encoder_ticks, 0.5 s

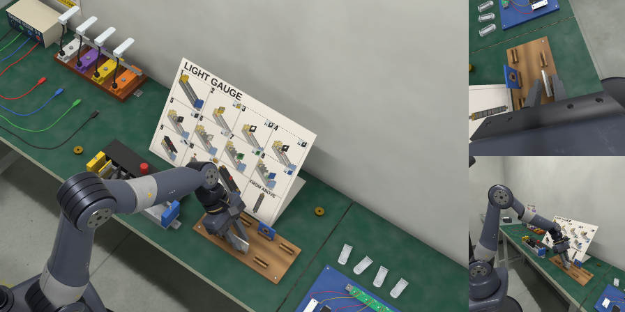R joints -5 24 89 -42 61 92, 528 -89 53, 23 -57 -79, -92 -38 0, 24. Torso joints 309. Base. Camera -32 -671 1536, 38 45 -81, 84 -54 9
1990,2319,3066,1569,2746,3091,24,309,0,0,2048

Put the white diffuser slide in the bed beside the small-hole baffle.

1989,2321,3065,1569,2746,3092,0,309,0,0,2048
